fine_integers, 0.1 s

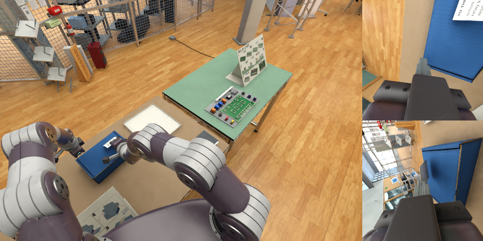R 566 179 163, 74 48 -48, -40 -27 -88, 0. L 584 360 135, 30 16 -94, -79 -52 -34, 0. Base. Camera 18 -20 911, 61 -19 -77, -29 -96 0
56569,17922,16336,-18800,10078,-6097,33,58353,35989,13548,-24972,13530,-2719,0,0,0,0

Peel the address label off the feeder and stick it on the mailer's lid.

57676,21911,16285,-18967,10097,-5932,149,58356,35983,13534,-24970,13531,-2705,33,0,5,-4
